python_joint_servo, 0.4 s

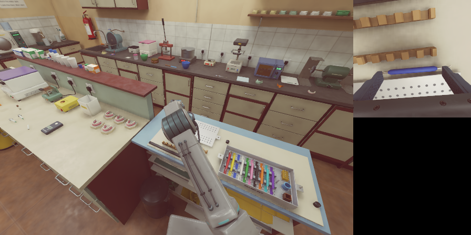R joints -42 61 -31 67 31 61 28, 647 284 45, 0 0 -100, 34 94 0, 110. Torso joints 553. Base. Camera 7 165 724, 75 14 -64, 18 -98 0
arm.servo_j([-0.729, 1.058, -0.545, 1.161, 0.542, 1.059, 0.496])
arm.gripper.move(0.110)
torso.move(0.553)
base.move(0.000, 0.000, 0.000)

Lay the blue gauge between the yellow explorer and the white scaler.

arm.servo_j([-0.723, 1.086, -0.532, 1.161, 0.548, 1.030, 0.494])
